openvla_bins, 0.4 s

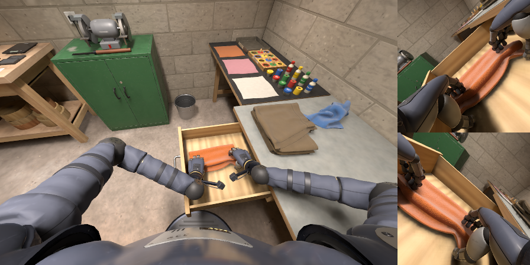R 189 155 731, -6 41 91, -25 -89 39, 58, tips 14 9 124, 21 82 125, 4 81 125, -13 80 122, -28 87 110. L 7 192 705, 1 41 91, -5 91 -41, 59, tips 15 -9 124, 21 -84 125, 4 -83 125, -13 -84 122, -27 -85 109. Base. Head 0 53. Camera 1367, 0 -61 -80

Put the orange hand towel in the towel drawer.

129 131 123 124 128 128 157 129 130 128 128 127 128 128 128 128 129 131 128 128 128 128 129 129 124 124 127 127 155 128 127 129 128 128 128 128 128 128 128 128 128 128 128 128 128 128 128 128 128
